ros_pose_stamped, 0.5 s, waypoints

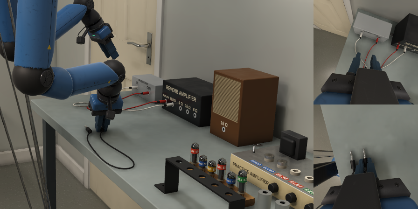R 316 11 877, 4 45 -89, 100 -9 0, 12. L 494 341 1047, 54 8 -84, 15 -99 0, 32. Base. Camera -308 -1471 1392, 47 84 -26, 88 -48 4
right_pose: {position: {x: 0.3163, y: 0.0105, z: 0.8773}, orientation: {x: -0.717, y: -0.657, z: -0.173, w: 0.158}}
right_gripper: {position: 0.0123}
left_pose: {position: {x: 0.4942, y: 0.3407, z: 1.0468}, orientation: {x: -0.956, y: -0.070, z: -0.284, w: 0.021}}
left_gripper: {position: 0.0323}
base: {forward: 0.0000, left: 0.0000, turn_left: 0.000}

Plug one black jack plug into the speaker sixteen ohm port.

right_pose: {position: {x: 0.3542, y: -0.0239, z: 0.9348}, orientation: {x: -0.788, y: -0.568, z: -0.191, w: 0.137}}
right_gripper: {position: 0.0000}
left_pose: {position: {x: 0.4942, y: 0.3407, z: 1.0470}, orientation: {x: -0.956, y: -0.070, z: -0.284, w: 0.021}}
